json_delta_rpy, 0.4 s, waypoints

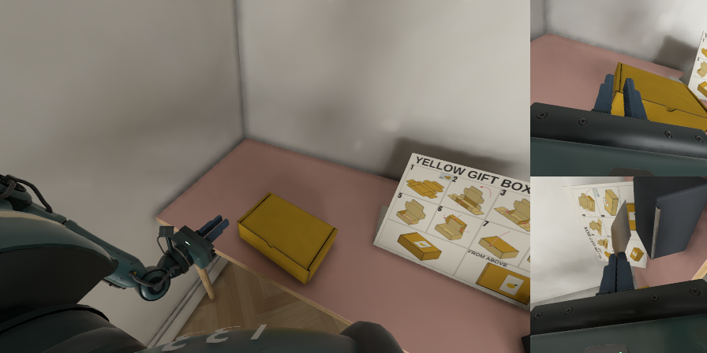R 313 -515 140, 96 27 -12, -12 -3 -99, 0. L 399 294 125, 97 -22 -4, -22 -97 9, 16. Base. Head 24 41. Camera 107 34 616, 69 30 -66, 40 -92 0

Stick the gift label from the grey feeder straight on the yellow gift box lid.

{"right": {"position": {"x": 1.5, "y": 11.6, "z": 0.0}, "rotation": {"roll": 0.0, "pitch": 0.0, "yaw": -0.2}}, "left": {"position": {"x": 3.4, "y": -2.9, "z": 0.0}, "rotation": {"roll": -0.1, "pitch": 1.6, "yaw": 0.2}}, "base": {"forward": 0.3, "left": 0.0, "turn_left": 0.0}}
